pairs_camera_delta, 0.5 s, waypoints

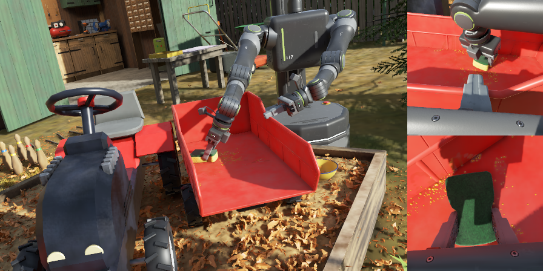R 18 69 1352, -35 82 46, 35 -34 87, 45. L 236 -75 1311, -89 46 -3, -18 -29 94, 0. Camera 687, -15 -94 -32

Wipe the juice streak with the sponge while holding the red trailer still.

R: position x=-4 y=-4 z=+21 rotation rx=+1.2 ry=+9.5 rz=+2.7 grip=-1 | L: position x=+2 y=+6 z=+2 rotation rx=+0.4 ry=+0.1 rz=-0.6
